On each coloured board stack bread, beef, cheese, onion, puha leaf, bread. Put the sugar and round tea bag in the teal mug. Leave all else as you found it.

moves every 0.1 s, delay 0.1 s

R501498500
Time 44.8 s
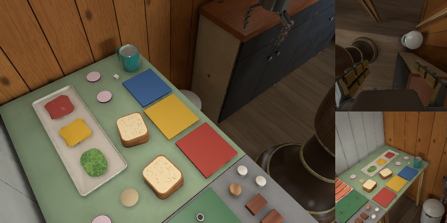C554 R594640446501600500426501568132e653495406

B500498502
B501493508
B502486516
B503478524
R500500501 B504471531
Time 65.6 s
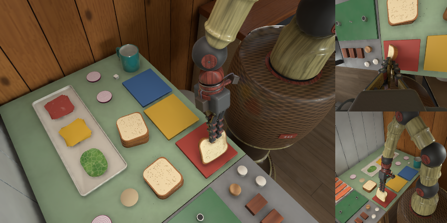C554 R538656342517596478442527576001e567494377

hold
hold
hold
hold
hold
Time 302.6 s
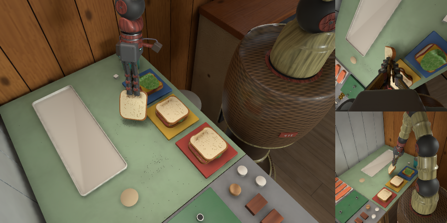C554 R473651387493596473521528594001e541500402

R506494530501520499500
R505494530500520500500
R505494530500520500500
R506494530500519500500
R505494529501519500500
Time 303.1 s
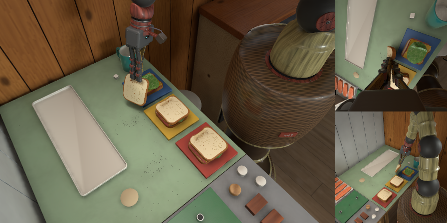C554 R476648402485596476552528580001e546497408

R505495529501519500500
R505495527500518500500
R505495523500516500500
R504496518500512500500
R502496511501508500500
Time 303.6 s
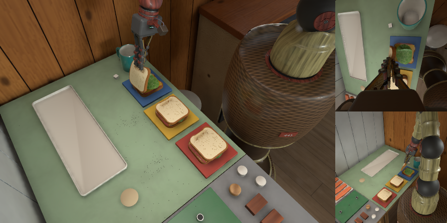C554 R477647415479596481573528562001e550495412

R502498507501505500500
R502498503
hold
hold
hold
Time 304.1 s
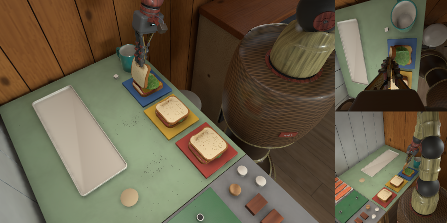C554 R478646417478596483576528559001e551494412

hold
hold
R501499498
hold
hold
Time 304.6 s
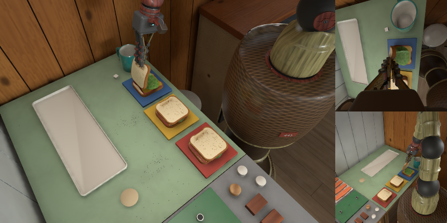C554 R478646416478596483576528559001e551494412

hold
hold
hold
hold
R502502499
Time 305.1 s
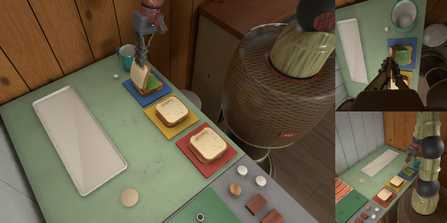C554 R478646416478596483576528559001e551494412

R503505499
R507510502
R512513506
R518515510
R521516513
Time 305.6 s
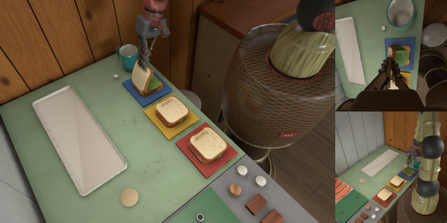C554 R482652418478596483576528559001e550497414

R520517514
R519520513
R516522511
R513524509
R510524507
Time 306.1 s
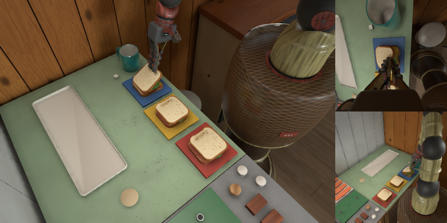C554 R490663425478596483576528559001e549503420

R508522505500500500520
R506516502
R504510501
R502504500501501500500
hold
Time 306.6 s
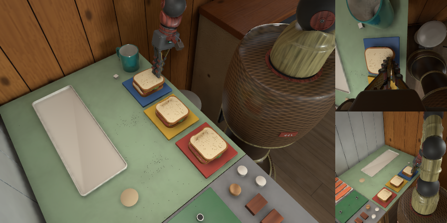C554 R492671427478596483576528559005e547509422

hold
hold
hold
hold
hold
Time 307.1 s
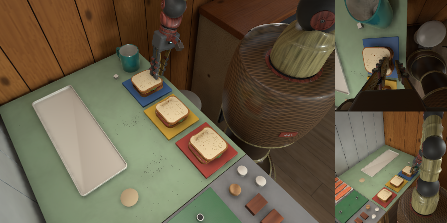C554 R492671427478596483576528558026e546509422

hold
hold
R502494500
R504489502
R507481505
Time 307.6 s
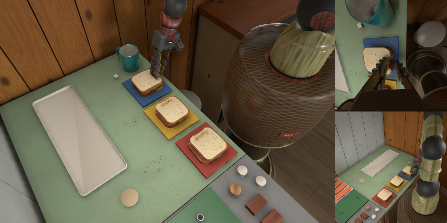C554 R493670427478596483576528558026e548508422

R509475506
R507471506500501500500
R502471505500504499507
R493474503500509497500
R484476501500514496500
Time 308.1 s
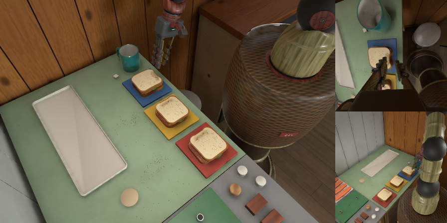C554 R494657430478596485580527554026e554498421

R477477500500518496500
R475476500499520496500
R476475501499520496500
R476475501500520496500
R476475501500520496500
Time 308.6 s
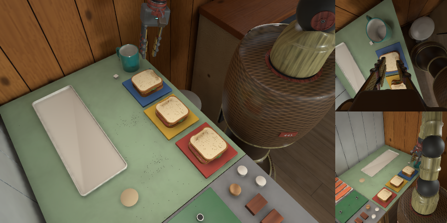C554 R482645431482598491595520525033e551492417

R475477500500520496500
R476481501499520495500
R477485501499520496500
R478490501500520496500
R479495500500520496500
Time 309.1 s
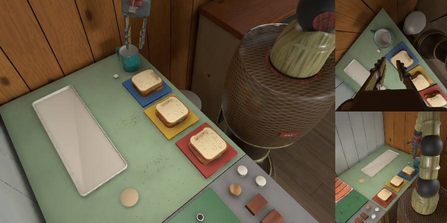C554 R469637432488599496599512491033e547493414

R476504500500520496500
R472515501500520496500
R471530501500520496500
R473541501500520496500
R477548500500518497500
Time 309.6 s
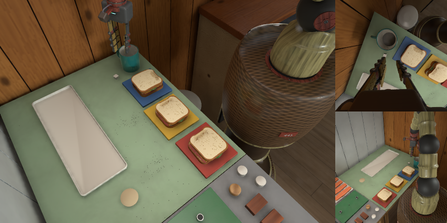C554 R455648432496600500590504457033e531505415

R480547500500517498500
R484540500500514498500
R487531500500511499500
R491520500500508500500
R496512499500505500500
